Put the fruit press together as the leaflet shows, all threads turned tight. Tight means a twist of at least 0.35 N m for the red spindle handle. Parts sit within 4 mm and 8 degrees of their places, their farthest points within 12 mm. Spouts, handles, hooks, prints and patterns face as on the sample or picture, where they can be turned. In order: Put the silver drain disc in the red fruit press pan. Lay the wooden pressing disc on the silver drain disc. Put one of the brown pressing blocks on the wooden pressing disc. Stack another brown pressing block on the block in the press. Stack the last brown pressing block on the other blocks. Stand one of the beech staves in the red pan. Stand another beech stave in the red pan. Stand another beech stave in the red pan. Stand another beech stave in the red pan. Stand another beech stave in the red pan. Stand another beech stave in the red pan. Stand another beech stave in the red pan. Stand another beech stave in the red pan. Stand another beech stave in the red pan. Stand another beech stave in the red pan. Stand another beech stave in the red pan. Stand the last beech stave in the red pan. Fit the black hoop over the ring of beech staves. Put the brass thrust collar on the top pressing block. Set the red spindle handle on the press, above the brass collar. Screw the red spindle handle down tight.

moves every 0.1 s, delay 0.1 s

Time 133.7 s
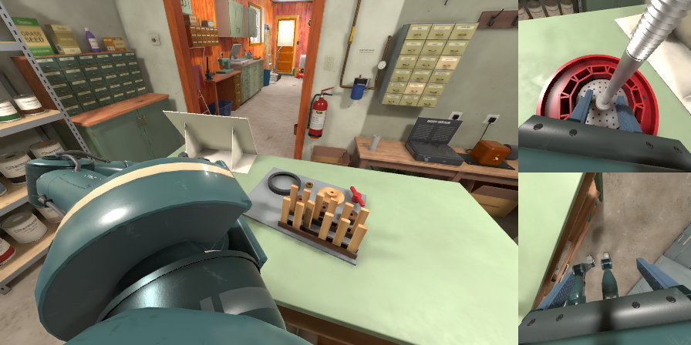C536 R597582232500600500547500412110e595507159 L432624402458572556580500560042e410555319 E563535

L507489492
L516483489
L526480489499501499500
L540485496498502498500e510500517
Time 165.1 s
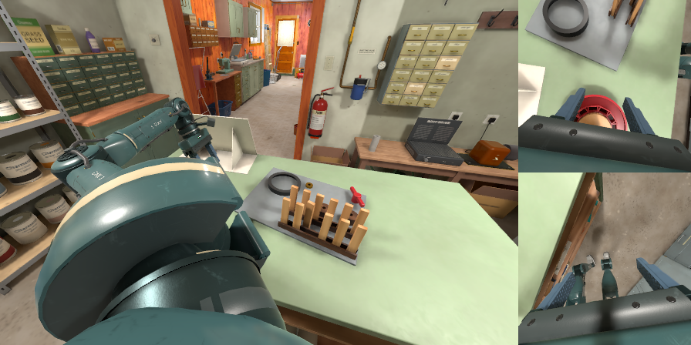C536 R597583232500600500547500412110e596507159 L461597392540590485464501407068e417555329 E563535

L560500485500526500500e524493527
L560499486500526500500e529490529
L561500485500527499500
L560500486500527499500
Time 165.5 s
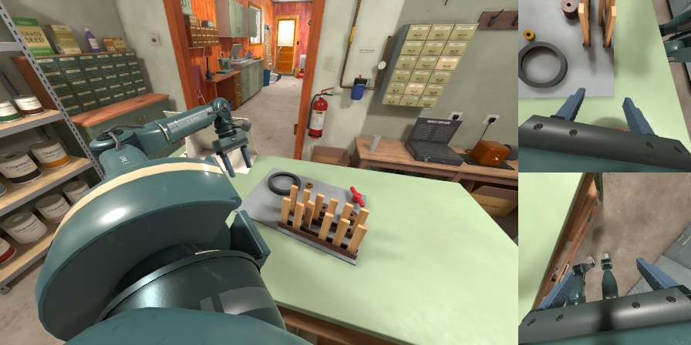C536 R597583232500600500547500412110e596507159 L488597385531590470429500429068e428552341 E563535

L559500486500526500500
L560499487500526500500
L560499487500527500500
L559500487500527500500
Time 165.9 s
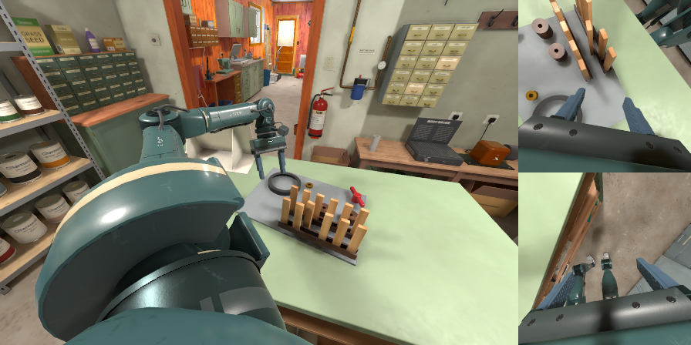C536 R597583232500600500547500412110e596507159 L515597379516590460407500464068e448544354 E563535

L558501488500527499500e566486512
L555507489500526499500
L552515490500526500500
L543530491500526500500
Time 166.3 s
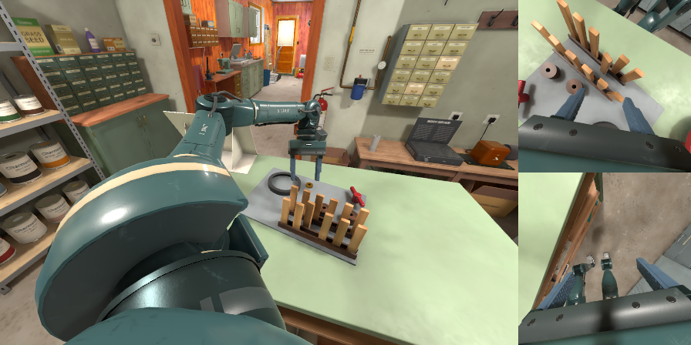C536 R597583232500600500547500412110e596507159 L541598374498590457400501505068e477539360 E563535

L535541493500525499500
L524543496501519499500
L516539497501513500500
L508528499500507500500
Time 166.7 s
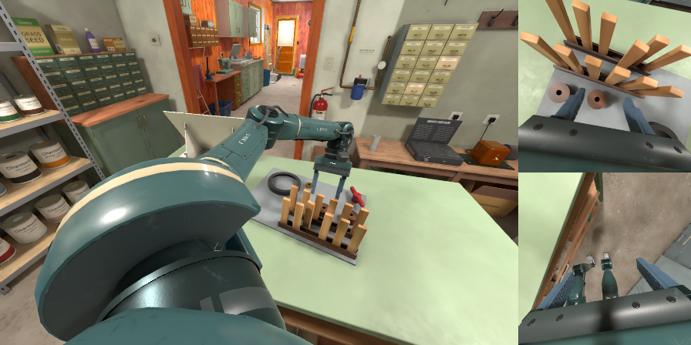C536 R597583232500600500547500412110e595507159 L557614370483590460409501540068e503546356 E563535

L503517500
L500507500501500499500
hold
hold
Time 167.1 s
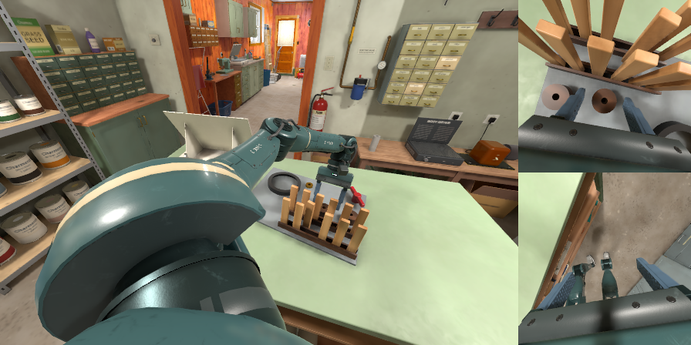C536 R597583232500600500547500412110e596507159 L559623370481590461411501546068e508551354 E563535

hold
hold
L499502501500500500489
L499504501
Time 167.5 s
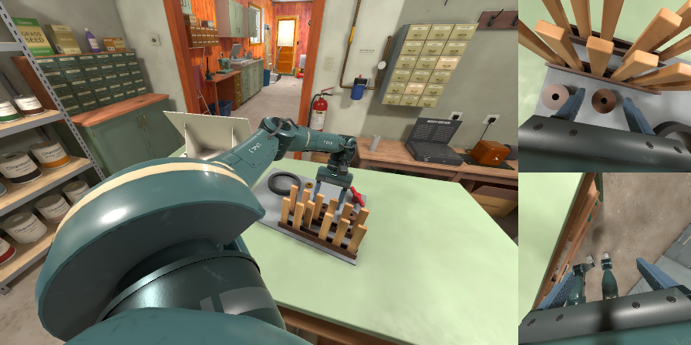C536 R597583232500600500547500412110e596507159 L559623370481590462411501546067e508551354 E563535

L499508501
L499511500
L499512500
L500510500
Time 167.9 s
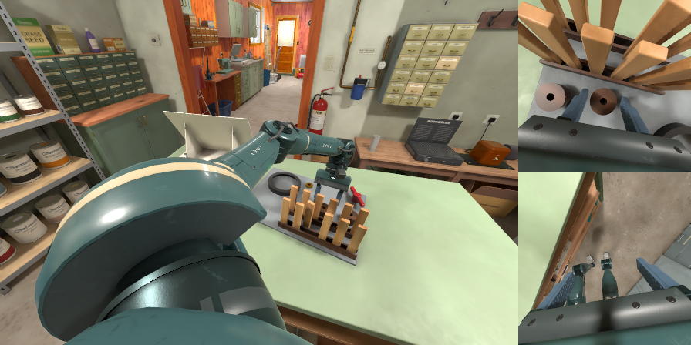C536 R597583232500600500547500412110e596507159 L558627370481590462411501546057e508553353 E563535

L500508500
L500505500
L500502500
hold
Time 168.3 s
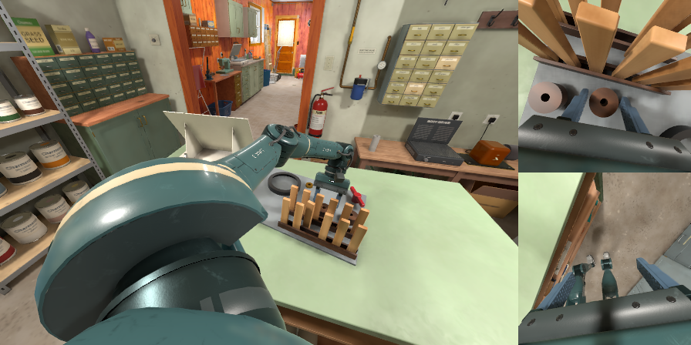C536 R597583232500600500547500412110e596507159 L558630370481590461411501546057e509555353 E563535

L500500500500500500477
hold
hold
hold
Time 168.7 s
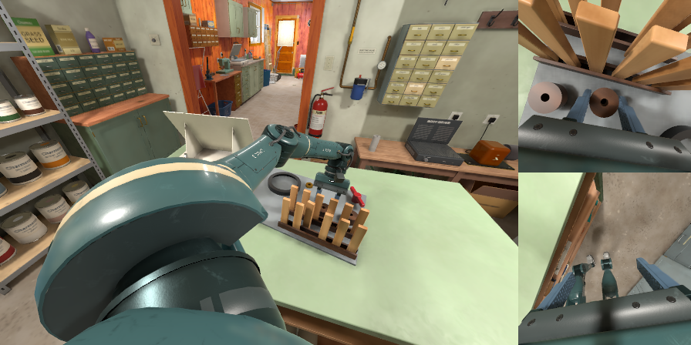C536 R597583232500600500547500412110e596507159 L558630370481590461411501546048e509555353 E563535

hold
hold
L500494500
L499487501
L496479507500497500500
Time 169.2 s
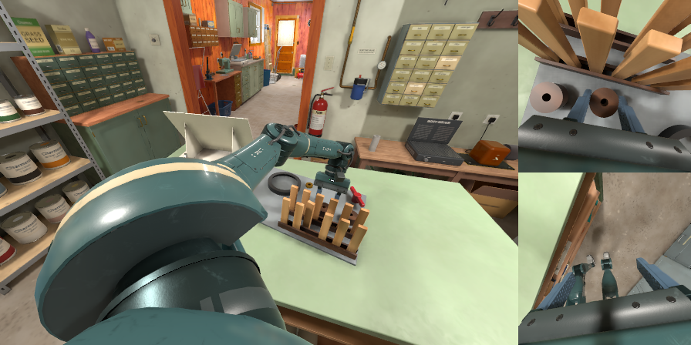C536 R597583232500600500547500412110e596507159 L558628370481590462411501546047e509554353 E563535

L491474514500492500500
L483475524500485500500
L474480530499479500500
L465482528499476500500e464487511
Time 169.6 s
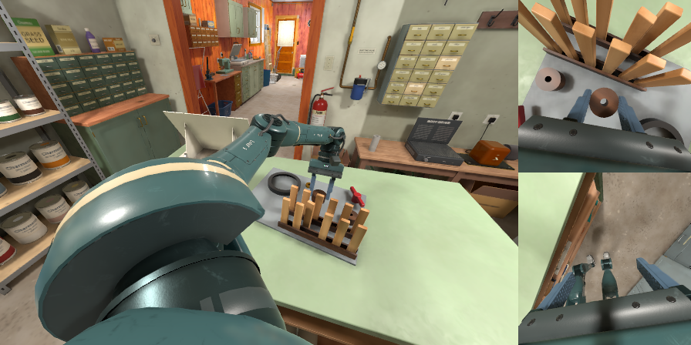C536 R597583232500600500547500412110e596507159 L553618378488590459405501530047e503550356 E563535

L456483522500474500500e446485512
L451483514500474500500
L447482509500474500500
L446481507500474500500
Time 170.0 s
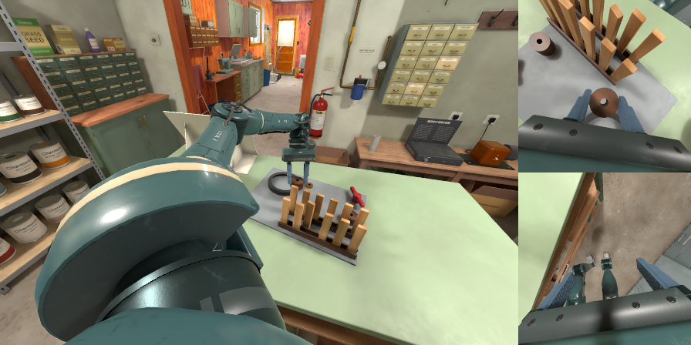C536 R597583232500600500547500412110e596507159 L533610387505590457400501491047e481544360 E563535

L446481506500474500500
L447481507499474501500
L446482507499474501500
L446482508500474500500
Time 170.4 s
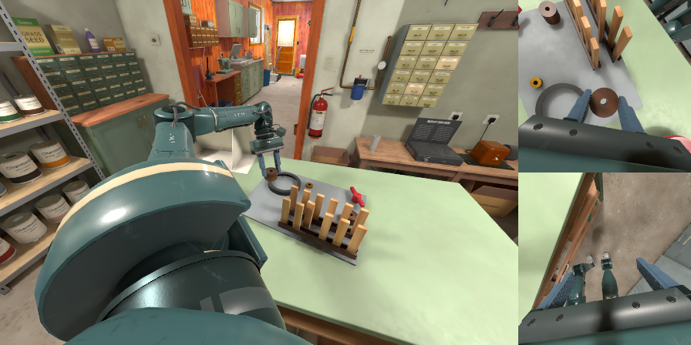C536 R597583232500600500547500412110e596507159 L509601390522590462412501452047e451544355 E563535

L446481508500474500500
L445481508499473500500
L446482508500474500500e468513475
L446482509500474501500e474514476
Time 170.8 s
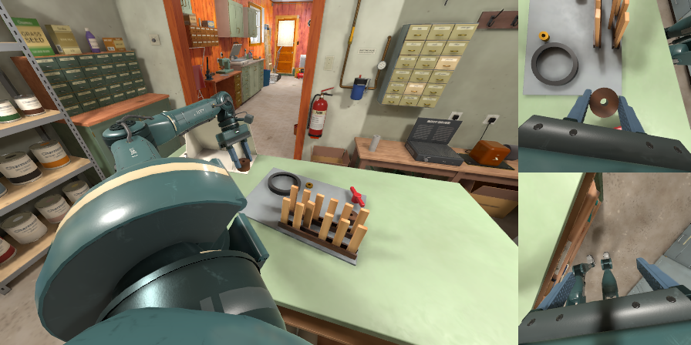C536 R597583232500600500547500412110e596507159 L484593394536590474439501421047e431549344 E563535

L446482509500474501500
L445482509500474500500
L445482509499474500500e482493480
L445482509500474500500
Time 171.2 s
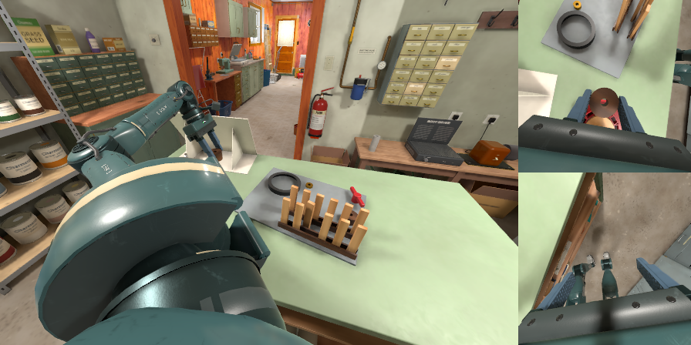C536 R597583232500600500547500412110e596507159 L459585398543590490475501403047e420553333 E563535

L447483509500476501500
L456488507500480500500
L468494506500485500500
L482500504500491501500
